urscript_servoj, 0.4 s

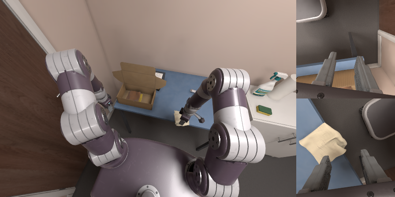R joints -8 29 32 107 0 10 -63, 388 -142 939, 3 0 -100, -95 31 -3, 59. L joints 36 11 40 106 0 22 -57, 316 376 1002, 1 0 -100, 34 94 0, 37. Torso joints 811. Base. Camera 12 18 1676, 55 14 -82, 24 -97 0
servoj([-0.1425, 0.5069, 0.5550, 1.8668, -0.0057, 0.1831, -1.1042]) # right
rq_move(96) # right
servoj([0.6336, 0.1963, 0.7018, 1.8450, 0.0067, 0.3909, -0.9892]) # left
rq_move(155) # left
set_torso([0.811])
set_base([0.000, 0.000, 0.0000])

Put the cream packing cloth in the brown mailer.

servoj([-0.0772, 0.4946, 0.6166, 1.9342, -0.0221, -0.0264, -1.3974]) # right
